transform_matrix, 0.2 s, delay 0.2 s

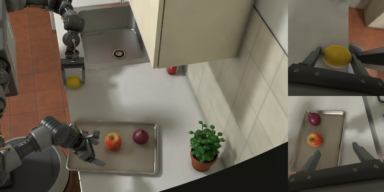R 417 -497 150, 57 5 -82, 8 -100 0, 93. L 376 12 27, -8 -59 -80, -99 14 0, 82. Camera 323 -1358 1510, 19 62 -76, 97 -24 5
right matrix: 0.819 0.081 0.568 0.417 0.067 -0.997 0.045 -0.497 0.570 0.001 -0.822 0.150; gripper: 0.093
left matrix: -0.112 -0.991 -0.078 0.376 -0.797 0.136 -0.588 0.012 0.593 -0.003 -0.805 0.027; gripper: 0.082

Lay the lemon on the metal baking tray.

right matrix: 0.820 0.082 0.567 0.418 0.067 -0.997 0.046 -0.497 0.569 0.000 -0.822 0.150
left matrix: -0.112 -0.991 -0.078 0.376 -0.797 0.136 -0.588 0.012 0.594 -0.004 -0.805 0.041; gripper: 0.075
